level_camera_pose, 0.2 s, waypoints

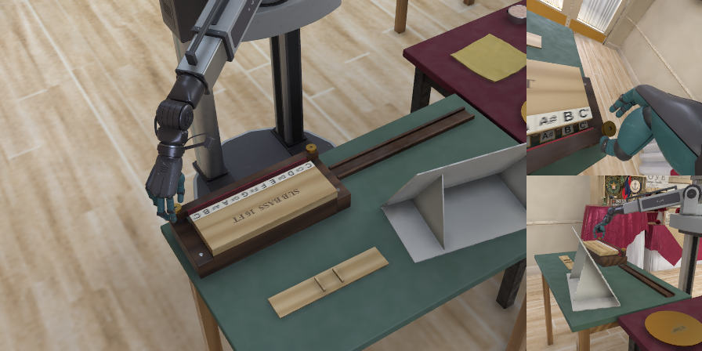R -298 1226 1118, 0 100 1, -32 1 -95, 46, tips 15 17 121, 24 79 123, 6 78 123, -9 31 78, -18 32 70. Base. Camera 1334, -5 71 70, 100 7 0
R426806529500600501468501405046t500500500i500500500m500500500r500500500l500500500 B500500500

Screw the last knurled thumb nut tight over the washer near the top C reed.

R426808530500600501468500405046m500499500l500500501
